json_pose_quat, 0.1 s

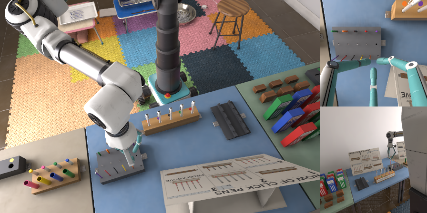R 571 -423 912, -1 0 -100, 62 79 0, 15, tips 0 -14 199, 12 7 200, -12 7 200. Camera 827 -406 1556, -50 20 -84, 43 90 -4
{"arm": {"position": [0.571, -0.423, 0.912], "rotation": [0.004, -0.328, -0.945, 0.000], "gripper": 0.015, "thumb": [0.000, -0.014, 0.199], "index": [0.012, 0.007, 0.200], "middle": [-0.012, 0.007, 0.200]}}

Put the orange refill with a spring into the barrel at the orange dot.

{"arm": {"position": [0.576, -0.435, 0.904], "rotation": [0.001, -0.328, -0.945, 0.002]}}
